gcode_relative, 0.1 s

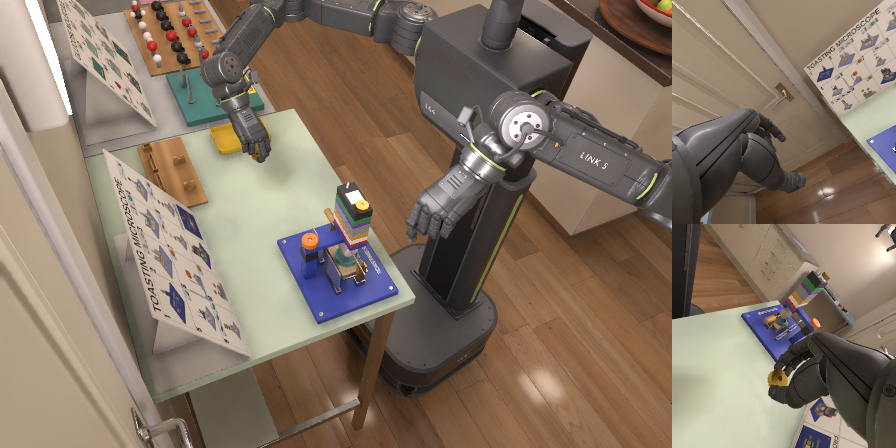R 478 -242 163, 0 0 -100, -10 99 0, 18, tips 13 23 104, 21 54 105, 6 54 105, -8 35 48, -18 35 43. L 472 279 420, 0 0 -100, -100 4 0, 33, tips 13 -8 105, 12 -70 105, 5 -37 62, -9 -34 56, -18 -33 50. Base. Camera 926 606 1046, -41 -50 -76, -81 58 6

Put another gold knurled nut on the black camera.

T1 G91 G1 X-5.2 Y18.5 Z11.0 A0.0 B0.0 C3.4 S3.8
T2 G91 G1 X0.0 Y0.0 Z0.0 A0.0 B0.0 C0.0 S32.7
